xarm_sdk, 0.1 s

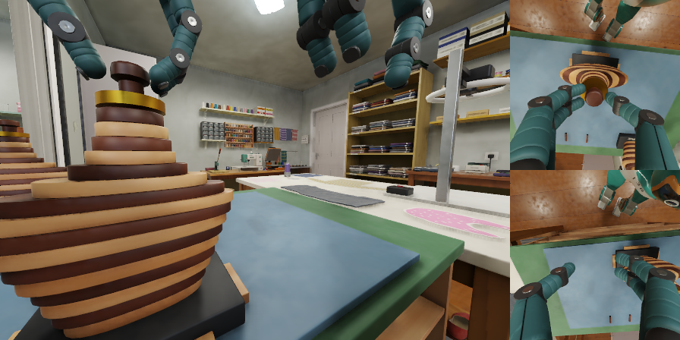R 332 -90 1106, 0 1 -100, -45 89 1, 58, tips 0 -38 145, 12 37 146, -12 37 147. L 343 105 1105, 0 0 -100, -53 85 0, 29, tips 0 23 145, 12 -22 147, -12 -23 147. Base. Head 0 5. Camera 195 0 1031, 100 0 -9, 0 -100 0
right.set_servo_cartesian([332.3, -89.9, 1105.6, 179.7, 0.3, -153.5])
right.set_gripper_position(388)
right.move_thumb(0.0, -37.9, 145.3)
right.move_index(11.5, 36.7, 146.4)
right.move_middle(-11.5, 36.8, 146.5)
left.set_servo_cartesian([343.2, 105.3, 1105.2, 179.9, 0.1, -147.9])
left.set_gripper_position(193)
left.move_thumb(0.0, 23.3, 145.4)
left.move_index(11.5, -21.8, 146.7)
left.move_middle(-11.5, -23.2, 147.0)
base.move(0.0, 0.0, 0.0)
head.move(0.0, 5.0)

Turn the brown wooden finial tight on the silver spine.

right.set_gripper_position(389)
right.move_thumb(0.0, -37.3, 145.3)
right.move_index(11.5, 36.2, 146.5)
right.move_middle(-11.5, 37.4, 146.6)
left.set_servo_cartesian([342.3, 105.3, 1105.3, 179.9, 0.1, -136.4])
left.set_gripper_position(194)
left.move_thumb(0.0, 22.9, 144.8)
left.move_index(11.5, -22.0, 147.0)
left.move_middle(-11.5, -22.2, 147.0)
base.move(-0.1, 0.1, 0.0)
head.move(0.0, 5.2)
